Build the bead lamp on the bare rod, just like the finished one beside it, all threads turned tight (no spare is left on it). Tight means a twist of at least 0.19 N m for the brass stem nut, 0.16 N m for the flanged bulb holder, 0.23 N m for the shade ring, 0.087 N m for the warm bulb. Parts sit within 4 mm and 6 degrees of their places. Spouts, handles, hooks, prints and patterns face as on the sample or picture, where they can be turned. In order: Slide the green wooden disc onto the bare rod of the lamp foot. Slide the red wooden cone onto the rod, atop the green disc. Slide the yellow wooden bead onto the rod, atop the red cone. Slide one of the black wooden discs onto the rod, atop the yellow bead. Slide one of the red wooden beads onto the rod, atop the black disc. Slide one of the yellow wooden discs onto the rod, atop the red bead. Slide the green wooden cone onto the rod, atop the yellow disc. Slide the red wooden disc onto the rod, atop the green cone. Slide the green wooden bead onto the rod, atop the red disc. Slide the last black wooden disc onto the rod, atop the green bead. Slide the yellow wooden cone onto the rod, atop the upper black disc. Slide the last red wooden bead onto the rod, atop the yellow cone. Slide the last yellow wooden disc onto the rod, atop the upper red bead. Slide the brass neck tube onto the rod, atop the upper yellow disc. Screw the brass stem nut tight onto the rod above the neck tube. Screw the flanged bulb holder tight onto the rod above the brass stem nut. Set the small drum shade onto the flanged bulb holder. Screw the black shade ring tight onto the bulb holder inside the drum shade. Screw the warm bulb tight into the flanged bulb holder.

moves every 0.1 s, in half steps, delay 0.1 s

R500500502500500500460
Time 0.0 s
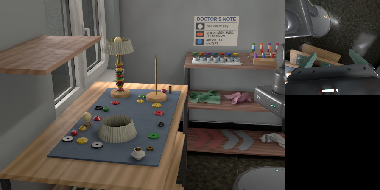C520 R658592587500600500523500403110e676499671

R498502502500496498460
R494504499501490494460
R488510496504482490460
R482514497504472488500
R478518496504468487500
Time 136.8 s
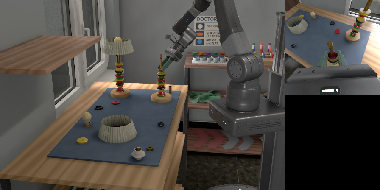C520 R519631703434571475465500594038e579514667

hold
hold
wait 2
R519494505
R539486509500500500522
R551474498500492500500
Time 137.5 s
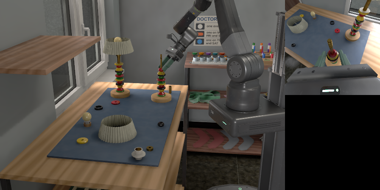C520 R525629705434571474464500593047e582513667

R554464481500484500500
R547456447500480500500
R537454415500476500500
R518464394500476500500
R499478388500476500500
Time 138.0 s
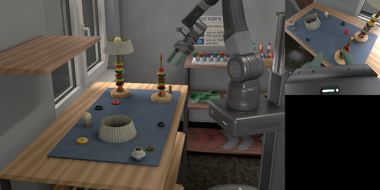C520 R534619685440571462446500584065e590506653

R483490388500478500500
R472498390500480500500
R464504390498480500500
R459508394498480500500
R455512397500482500500
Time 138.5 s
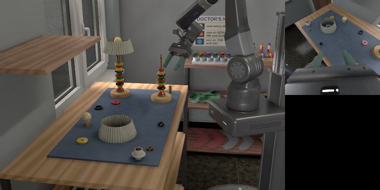C520 R526619658448571452432500573065e589503640

R450516400500482500500
R445518404500482500500
R443522405500482500500
R441524407500484500500
R438526408498484502500
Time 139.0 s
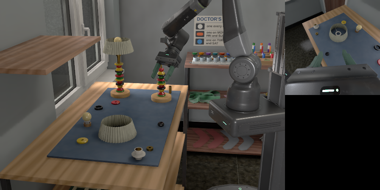C520 R510626629458571444420500560065e579504635

R436528412498482502500
R433530414500482500500
R431530415500484500500
R430530419500484502500
R430534423500482502500
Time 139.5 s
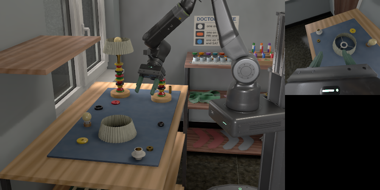C520 R491634606468571437411500545065e559511629

R428536423500482500500
R425536427500482500500
R425536428500482502500
R422538432498480502500
R422538436498480502500
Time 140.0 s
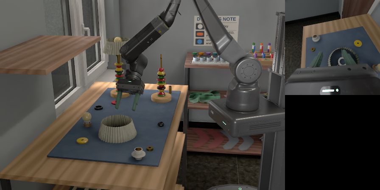C520 R470645586481571432404500527065e538525620

R421540442500478500500
R418542448500476500500
R414544455500476502500
R415544463500472502500
R414544481500468502500
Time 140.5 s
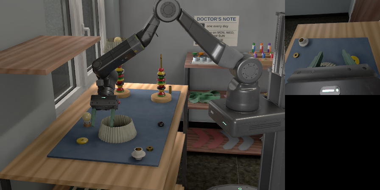C520 R449655574497571429400500505065e518547612

R415542502500466502500
R431534527500468502500
R450522542500472500500
R471510542500480500500
R485506528500488502500
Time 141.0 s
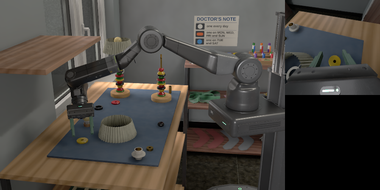C520 R432664581517571431403501477065e504576615

R496500513500494502500
hold
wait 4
R502498500
hold
R504498503
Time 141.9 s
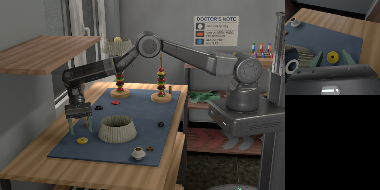C520 R431664583518571432403500475065e504578616

hold
hold
R502498498
R502502498
R502516498
R504532501
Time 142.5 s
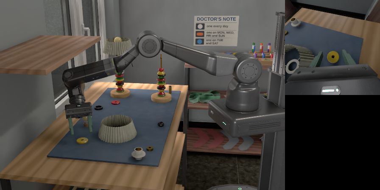C520 R432666583518571432403500475065e504579616

R504534501
R502526500
R502512498
hold
hold
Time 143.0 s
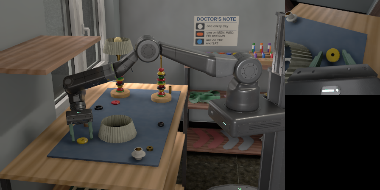C520 R432672583518571432403500475065e503583616

R502498500500500500476
hold
hold
hold
hold
hold
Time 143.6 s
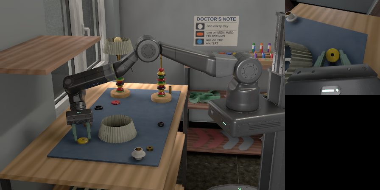C520 R432672583518571432403500475045e503583616

hold
R500498500500500500495
hold
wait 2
R502492498500508500500
R503482496500516500500
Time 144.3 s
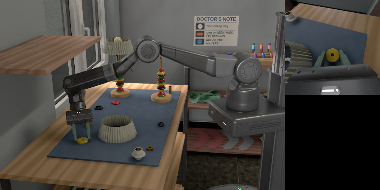C520 R432672583518571431403500475045e503582616

R503472496500524502500
R505468497500532502500
R509466497500536500500
R513468496500536500500
R518468499500536500500
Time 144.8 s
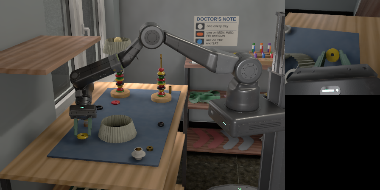C520 R433664582495570429400500507045e509563617

R524466504500538500500
R529464511500538500500
R534460516500536498500
R544454528502534498500
R552450539502534500500
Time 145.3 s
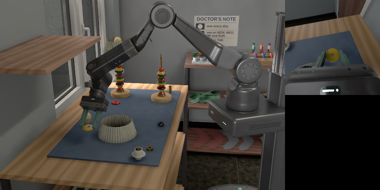C520 R442653586471571436409500541045e522542618

R560446553500532500500
R564446564500526500500
R564446568500518500500
R561448569500512500500
R560450575500508498500
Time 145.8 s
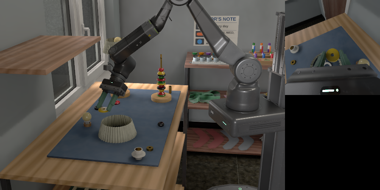C520 R457640601457570443420500560045e541523625

R560452577500504498500
R558452577500502500500
R558454579500500500500
R557456581500498500500
R555458582500496500500
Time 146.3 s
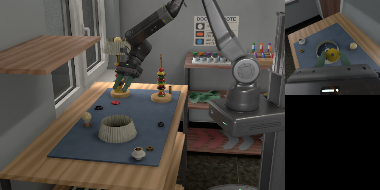C520 R473627623456571445422500563045e557513634

R555458582500494500500
R555460582500494500500
R555462584500492498500
R552462586502492498500
R552464586500492500500
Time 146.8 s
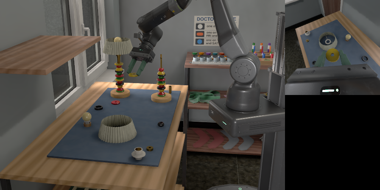C520 R488616647459571442419500558045e568509642

R552466586500490500500
R552468588500490500500
R552468588500492500500
R552470588500494500500
R552474588502494500500
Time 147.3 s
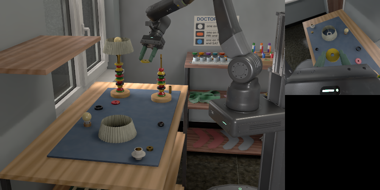C520 R502607671463570439415500552045e574509651

R552478590500494500500
R552482590
R554488590500502500500
R554496588502506498500
R551506580502510500500
